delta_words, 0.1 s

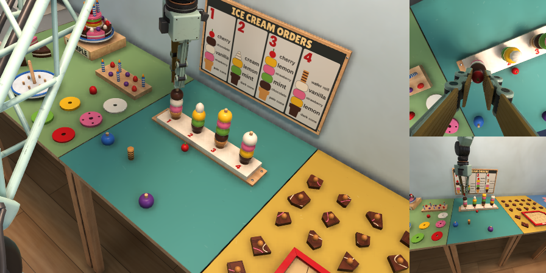R -24 694 1027, 0 100 0, 34 0 -94, 24. Camera 883, 6 67 74, 100 -9 0

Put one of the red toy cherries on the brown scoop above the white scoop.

R down 8 near 1 close 10
